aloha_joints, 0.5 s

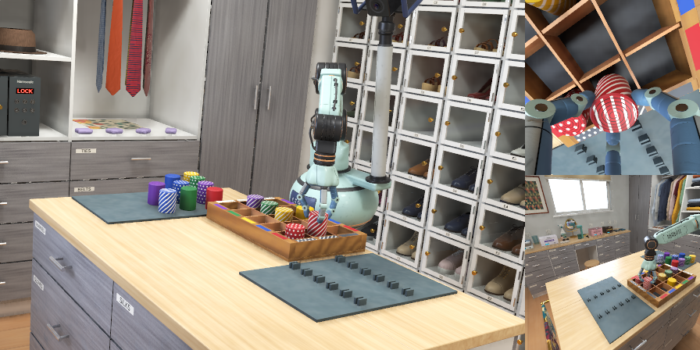R joints -49 50 61 -5 65 -69, 418 486 106, -1 0 -100, -49 87 0, 47, tips 0 -30 146, 29 16 146, -26 16 146. Torso joints 299. Base. Camera 1680 1922 601, -58 -79 -20, -81 57 10
[-0.851, 0.881, 1.067, -0.084, 1.134, -1.203, 0.33, 0.000, -0.030, 0.146, 0.029, 0.016, 0.146, -0.026, 0.016, 0.146, 0.299, 0.000, 0.000, 0.000]

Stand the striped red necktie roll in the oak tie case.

[-0.846, 0.923, 1.081, -0.087, 1.076, -1.202, 0.29, 0.000, -0.031, 0.146, 0.030, 0.016, 0.146, -0.027, 0.016, 0.146, 0.299, 0.000, 0.000, 0.000]
